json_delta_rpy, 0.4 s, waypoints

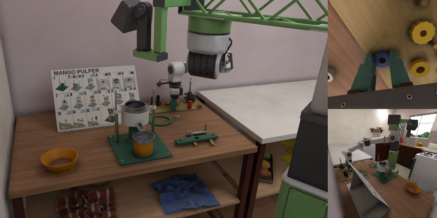R 742 -418 22, 0 0 -100, 62 -78 0, 26. Base. Camera -175 910 703, 55 -74 -40, -79 -61 4

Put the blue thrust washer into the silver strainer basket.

{"arm": {"position": {"x": -3.2, "y": 16.2, "z": 60.6}, "grip": 0.01}}
